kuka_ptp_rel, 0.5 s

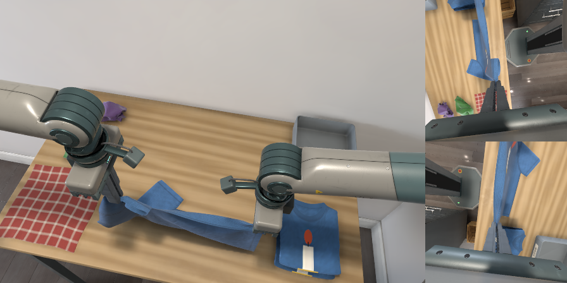R joints 118 39 -106 133 -73 78 -1, 427 -156 254, 0 0 -100, 100 -1 0, 4. L joints 125 41 -98 132 120 -84 -3, 403 161 339, 0 0 -100, -100 0 0, 4. Torso joints 705. Base. Camera 143 -81 961, 58 8 -81, 17 -98 2

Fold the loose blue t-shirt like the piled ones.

R: PTP_REL {A1 8.14, A2 0.65, A3 4.67, A4 -0.33, A5 11.25, A6 3.80, A7 -0.70}
R: GRIP(1.3)
L: PTP_REL {A1 7.06, A2 -0.35, A3 3.82, A4 -4.59, A5 9.53, A6 -5.43, A7 -1.81}
L: GRIP(1.8)
